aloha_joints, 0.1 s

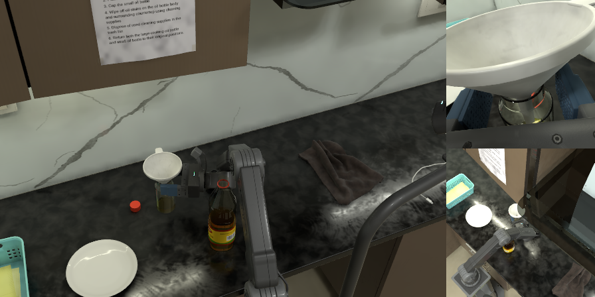R joints 13 48 92 99 83 -140, 514 75 128, 41 91 0, 91 -41 0, 70. Camera -607 398 1336, 67 -30 -68, -40 -92 2
[0.222, 0.834, 1.600, 1.720, 1.443, -2.444, 0.74]

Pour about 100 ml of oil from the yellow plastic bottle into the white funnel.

[0.222, 0.835, 1.600, 1.720, 1.443, -2.444, 0.74]
